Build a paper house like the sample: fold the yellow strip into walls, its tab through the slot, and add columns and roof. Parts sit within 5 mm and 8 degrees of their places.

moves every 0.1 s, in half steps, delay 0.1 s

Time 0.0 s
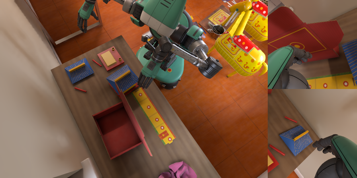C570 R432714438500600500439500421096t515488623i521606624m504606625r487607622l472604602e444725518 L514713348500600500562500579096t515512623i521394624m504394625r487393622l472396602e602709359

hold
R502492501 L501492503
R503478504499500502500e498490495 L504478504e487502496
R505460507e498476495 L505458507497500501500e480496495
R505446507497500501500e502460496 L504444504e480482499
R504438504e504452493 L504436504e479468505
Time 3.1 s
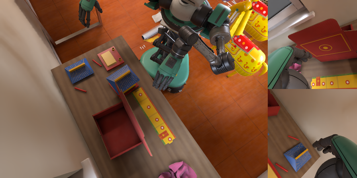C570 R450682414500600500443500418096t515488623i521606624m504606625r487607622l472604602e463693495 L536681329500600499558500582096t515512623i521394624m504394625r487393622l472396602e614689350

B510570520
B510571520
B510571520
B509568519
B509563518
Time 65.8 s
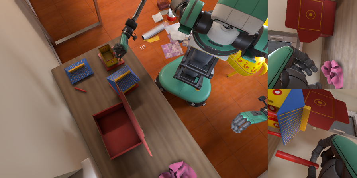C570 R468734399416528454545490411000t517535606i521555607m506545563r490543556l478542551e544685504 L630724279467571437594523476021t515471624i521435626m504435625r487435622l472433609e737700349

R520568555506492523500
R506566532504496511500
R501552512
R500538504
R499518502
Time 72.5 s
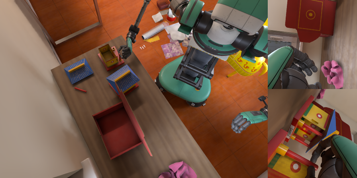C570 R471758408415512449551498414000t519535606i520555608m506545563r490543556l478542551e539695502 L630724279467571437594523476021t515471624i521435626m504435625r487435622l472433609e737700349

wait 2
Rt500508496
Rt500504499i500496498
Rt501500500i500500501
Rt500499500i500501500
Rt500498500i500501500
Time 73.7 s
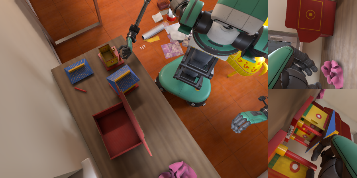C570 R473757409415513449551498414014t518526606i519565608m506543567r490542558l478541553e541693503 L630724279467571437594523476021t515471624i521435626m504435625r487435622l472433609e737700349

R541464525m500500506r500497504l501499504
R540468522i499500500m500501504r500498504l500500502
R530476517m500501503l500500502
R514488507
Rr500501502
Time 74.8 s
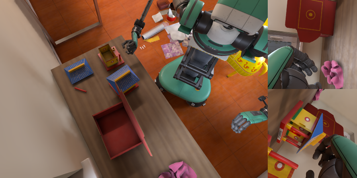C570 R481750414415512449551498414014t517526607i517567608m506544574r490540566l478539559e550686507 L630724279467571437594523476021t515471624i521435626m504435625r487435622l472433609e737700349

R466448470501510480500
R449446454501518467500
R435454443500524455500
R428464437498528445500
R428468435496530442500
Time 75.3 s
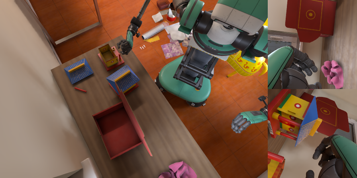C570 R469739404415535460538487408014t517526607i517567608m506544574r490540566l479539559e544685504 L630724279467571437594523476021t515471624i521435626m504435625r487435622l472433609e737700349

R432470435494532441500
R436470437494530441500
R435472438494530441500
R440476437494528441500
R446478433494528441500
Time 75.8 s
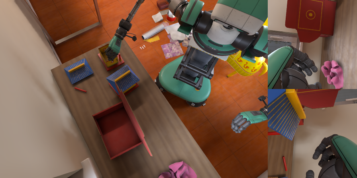C570 R454734389436573477503472404014t517526607i517567608m506544574r490540566l479539559e526697492 L630724279467571437594523476021t515471624i521435626m504435625r487435622l472433609e737700349

R453482434496526440500
R458486432500524437500
R463490430504520437500
R473492428508514439500
R483496431512508444500
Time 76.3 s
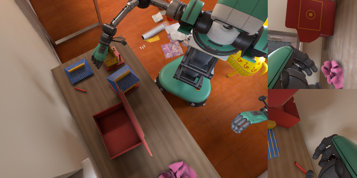C570 R445732372479597487471481406014t517526607i517567608m506544574r490540566l479539559e509700465 L630724279467571437594523476021t515471624i521435626m504435625r487435622l472433609e737700349

R491498442514502453500
R496502458513498466500
R498500477507498481500
R500500491504500493500
R500498500
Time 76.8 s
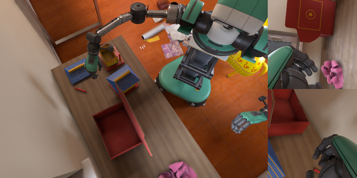C570 R445732361510599496467500406014t517526607i517567608m506544574r490540566l479539559e505700444 L630724278467571437594523476021t515471624i521435626m504435625r487435622l472433609e737700349

hold
hold
B501499500
B505492500
B512480500
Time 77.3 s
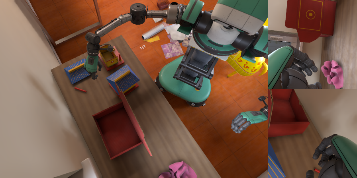C570 R445731361510599496467500406014t517526607i517567608m506544574r490540566l479539559e504700444 L630724278467570437594524476021t515471624i521435626m504435625r487435622l472433609e736700348

B520465500
B527455500
B530450500
B529452500
B524460500
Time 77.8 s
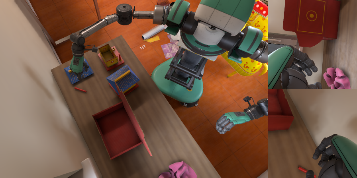C570 R419732360510599496467500406014t517526607i517567608m506544574r490540566l479539559e479700443 L604724277467571438594523476021t515471624i521435626m504435625r487435622l472433609e712700348

B516473500
B507488500
hold
hold
hold
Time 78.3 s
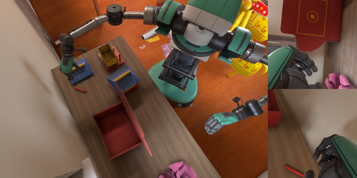C570 R411731360510599496467500406014t517526607i517567608m506544574r490540566l479539559e471700443 L597724277467571437594523476021t515471624i521435626m504435625r487435622l472433609e704700347

hold
hold
hold
hold
hold
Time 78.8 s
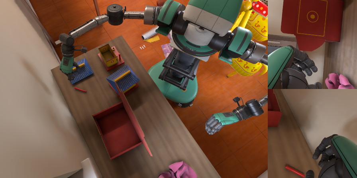C570 R412732360510599496467500406014t517526607i517567608m506544574r490540566l479539559e471700443 L597724277467571437594523476021t515471624i521435626m504435625r487435622l472433609e704700347

hold
hold
R500506500e497512496 L500506500
R501522498e496540494 L501522498e499516497
R499544497503500499500e494568490 L499542497503500499500e497528496
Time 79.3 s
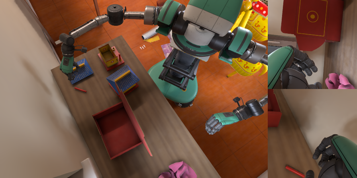C570 R412732360510599496467500406014t517526607i517567608m506544574r490540566l479539559e471700443 L597725277467571437594523476021t515471624i521435626m504435625r487435622l472433609e704700347

R497560496e492584489 L497558496e497536496
R496562498e492586494 L496562498e499540497
R500552500e493580496 L498550499e500540500
R501538503e493568496 L502538501e499534502
R502532501e494562495 L503532504e499530502
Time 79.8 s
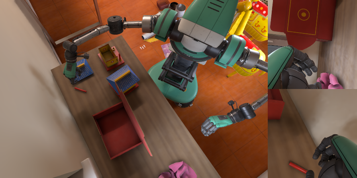C570 R411747359510599497467501406014t517526607i517567608m506544574r490540566l479539559e469723441 L596739277467571438594523476021t515471624i521435626m504435625r487435622l472433609e703710347

R501530503e492562494 L501534503e498528504
R502522501e491568491 L499524502e499528506
R501508503497500501500e493558487 L501510503497500501500e498520508
R502494501e496532489 L503494504
hold
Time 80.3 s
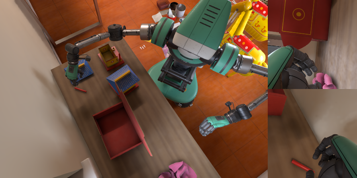C570 R411752360510599496467500406014t517526607i517567608m506544574r490540566l479539559e468736439 L596745277467571438594523476021t515471624i521435626m504435625r487435622l472433609e703716348

hold
hold
hold
hold
Re498486508 L500500500
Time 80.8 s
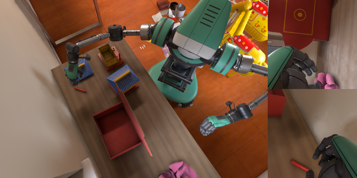C570 R412751360510599496467500406014t517526607i517567608m506544574r490540566l479539559e468736439 L597744277467570437594523476021t515471624i521435626m504435625r487435622l472433609e703715348

Re498474517
Re499468520
Re499472515
Re500474513
Re499474511
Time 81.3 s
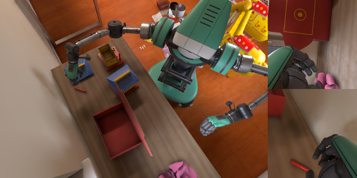C570 R412751360510599496467500406014t517526607i517567608m506544574r490540566l479539559e468730442 L597744277467570437594523476021t515471624i521435626m504435625r487435622l472433609e703715348

hold
Re499478506
R501502503
Re500478509
hold
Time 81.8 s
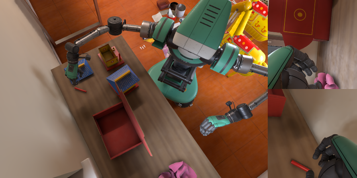C570 R412751360510599496467500406014t517526607i517567608m506544574r490540566l479539559e468725445 L597744277467570437594523476021t515471624i521435626m504435625r487435622l472433609e703715348

Re500482504
Re500482504
hold
hold
hold
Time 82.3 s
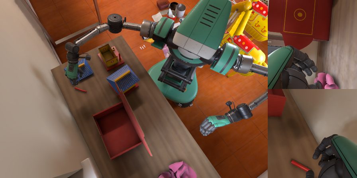C570 R412751360510599496467500406014t517526607i517567608m506544574r490540566l479539559e468722445 L597744277467570437594523476021t515471624i521435626m504435625r487435622l472433609e703715348

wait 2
R490510497t500501500
R479524494
R460544487
R446558482
R443568480
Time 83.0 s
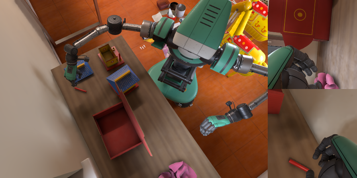C570 R406757358510599496467500406013t518527607i517567608m506544574r490540566l479539559e467723438 L597744277467570437594523476021t515471624i521435626m504435625r487435622l472433609e703715348

R450570484502500501500
R464566491
R479558496e500512469
R491542500
R497528501
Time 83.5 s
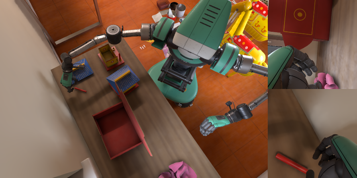C570 R397773355510599497467501406013t518527607i517567608m506544574r490540566l479539559e467726427 L597744277467570437594523476021t515471624i521435626m504435625r487435622l472433609e703715348

hold
hold
hold
hold
hold
R502506501
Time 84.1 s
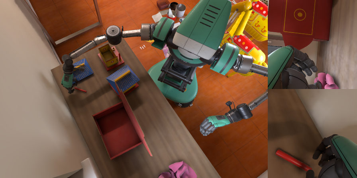C570 R397776355510599497467500406013t518527607i517567608m506544574r490540566l479539559e467727427 L597744277467570437594523476021t515471624i521435626m504435625r487435622l472433609e703715348

R504514502
R504524502
R502528501
R503526499
R503516499
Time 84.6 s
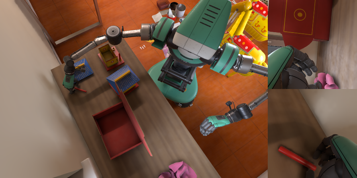C570 R397781355510599497467500406013t518527607i517567608m506544574r490540566l479539559e467729428 L597744277467570437594523476021t515471624i521435626m504435625r487435622l472433609e703715348

hold
hold
R500500500
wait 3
R500500500
R500502500
R500504500
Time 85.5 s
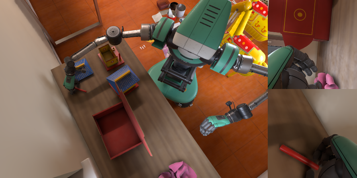C570 R397783355510599497467500406013t518527607i517567608m506544574r490540566l479539559e467730428 L597744277467570437594523476021t515471624i521435626m504435625r487435622l472433609e703715348

hold
R499504502
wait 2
Rt500505500i501495500
R499504502501498498500
hold
R500502500500500500500i500495500
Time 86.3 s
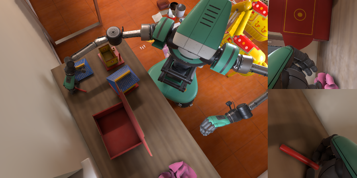C570 R397783355510599497467500405007t518531606i518562607m506544574r490540566l479539559e467730426 L597744277467570437594523476021t515471624i521435626m504435625r487435622l472433609e703715348

hold
Rt500502500i500496501
Rt500503500i500496501
Rt500503500i501495500
R501504503t500499499i500499499
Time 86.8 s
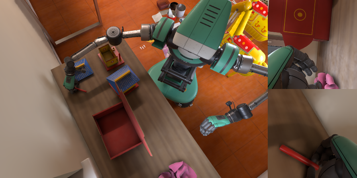C570 R397782355510599496467500406002t517534607i518558608m506544574r490540566l479539559e467730427 L597744277467570437594523476021t515471624i521435626m504435625r487435622l472433609e703715348

Rt501502498i501498498m500500499r500500499l500500499
Rt501504497i501496497m500500497r500500497l500500497
Rt501505498i501495498
Rt500505498m500500497r500500497l501501497
Rt500506498i500494498m500500497r500500497l501501498
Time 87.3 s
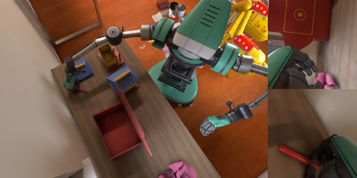C570 R397783355510599497467500406001t518534605i519557607m506544571r490540563l479539556e467730427 L597744277467570437594523476021t515471624i521435626m504435625r487435622l472433609e703715348

R500498500t501508497i501492497m500500497l501501498
R500490500m500500497r500500497l500500498
R500476500t501509496i502491496m500500497l500500498
R504460502m500500497r500501497l500500498
R517448506m500500497l500501498
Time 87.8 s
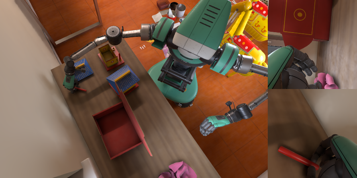C570 R397779356510599497467500406000t517535606i520556608m507544566r490540559l479540553e467728428 L597744277467570437594523476021t515471624i521435626m504435625r487435622l472433609e703715348

R533444514
R554444522m500501498r499501499
R569450528
R577456529
R575462529r500501499l500501499
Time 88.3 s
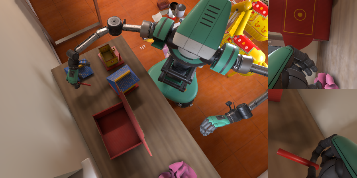C570 R409767360509600497467500406000t517535606i520556608m507545563r490542557l478541552e468725443 L597744277467570437594523476021t515471624i521435626m504435625r487435622l472433609e703715348

R558470522
R538480517
R519490507
hold
hold
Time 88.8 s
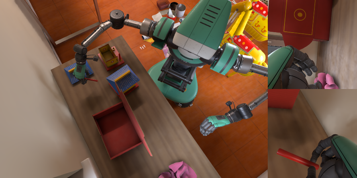C570 R420762365510599497467500406000t517535606i520556608m507545563r490542556l478542551e471724456 L597744277467570437594523476021t515471624i521435626m504435625r487435622l472433609e703715348

hold
R499492502 L502492501
R501476503e503482504 L501476503e501480503
R501454503497500501500t502510495r500501500e504466504 L503456504497500501500e503464504
R501440503e505456503 L503442504e504456502
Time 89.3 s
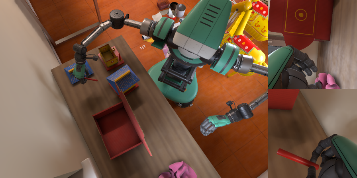C570 R419757365510599496467500406000t517535606i520556608m507545563r490542556l478542551e471721456 L597739277467570437594523476021t515471624i521435626m504435625r487435622l472433609e704712349

R503450504e503462499 L503450504e503462499
R503464499e502470496 L500464500e502468496
R499472497e504474497 L498474499e502470496
R499468497e504470497 L498468499e502468496
R499464502e504468497 L500464500e504464497
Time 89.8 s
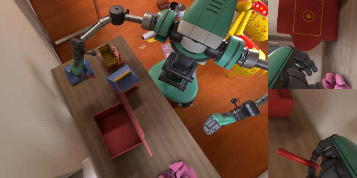C570 R420747365510599496467499406000t518535606i520556608m507545563r490543556l478542551e472713455 L597729278466570437594524476021t515471624i521435626m504435625r487435622l472433609e704703348

R502464501e504470496 L502464501e499464497
R500470500502500501500t503509496e504476491 L501468498e499466497
R499480497e505480489 L499478497503500499500e497466496
R499496497e504494491 L497492496e498480495
Le497494496
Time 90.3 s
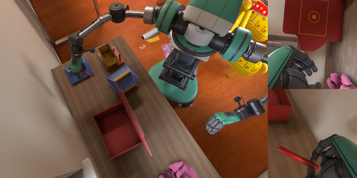C570 R420740365510599496467499406001t519535606i520556608m507545563r490543556l478542551e473707454 L597722277467570437594524476021t515471624i521435626m504435625r487435622l472433609e704695348

hold
R498496499500500500500 L501498498
hold
hold
R499496520497506505500
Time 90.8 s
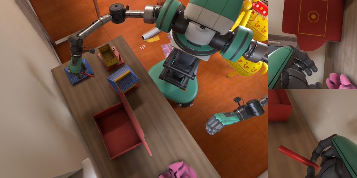C570 R419741365510599496467500406001t519535606i520556608m507545563r490543556l478542551e473708453 L597723277467570437594524476021t515471624i521435626m504435625r487435622l472433609e704696348

R496496543491512513500
R492494579485520526500
R491492603481526533500
R487496621482528540500
R484500626483526543500
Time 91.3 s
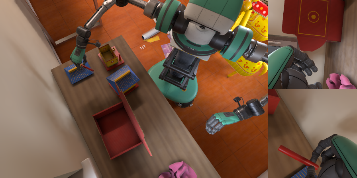C570 R416740384486598485453481414001t519535606i520556608m507545563r490543556l478542551e484686478 L597723277467570437594524476021t515471624i521435626m504435625r487435622l472433609e704696348

R483502606490518538500
R488500574495510529500e545440522
R489502553498506521500e529484523
R491504549499506520500e526522538
R491502549499506520500e527548549
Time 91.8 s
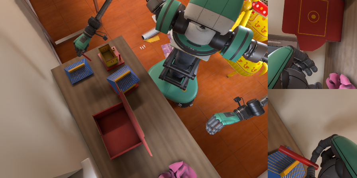C570 R412741403461590483451464420001t519535606i520556608m507545563r490543556l478542551e495674487 L597723277467571437594524476021t515471624i521435626m504435625r487435622l472433609e704696348

R488506564503504526500e536564558
R485508584509502536500e550576565
R487514603513500545500e564588565
R493518613517496551500e580598564
R505522612524488555500
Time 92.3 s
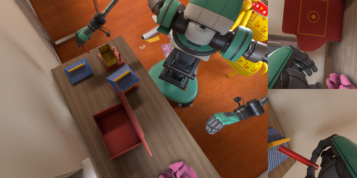C570 R408743425434574489464455418001t519535606i520556608m507545563r490543556l478542551e509694503 L597723277467571438594524476021t515471624i521435626m504435625r487435622l472433609e704696348

R522522600529480555500
R538522581530474551500
R544514551525476539500
R544508529520478528500
R542504519516480521500e536488509
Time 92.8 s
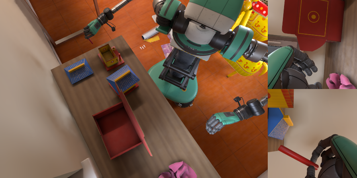C570 R415747442412546487496466406001t519535606i520556608m507545563r490543556l478542551e529711510 L597723277467570437594524476021t515471624i521435626m504435625r487435622l472433609e704695348

R545502518514478521500e520444510
R561500512515474523500e510398507
R579496508515472528500e501368498
R595494503516468530500e492360485
R611490493515464532500e482358469
